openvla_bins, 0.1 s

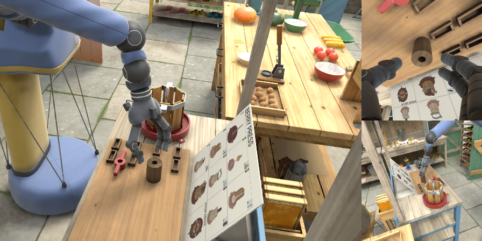R -93 95 1077, 13 91 39, 66 -38 65, 70, tips 0 -48 176, 15 44 178, -15 44 178. Base. Camera 1689, 10 -81 -58

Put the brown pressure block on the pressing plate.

128 131 129 128 128 128 108 128 131 128 128 124 128 128 124 128 128 128 128
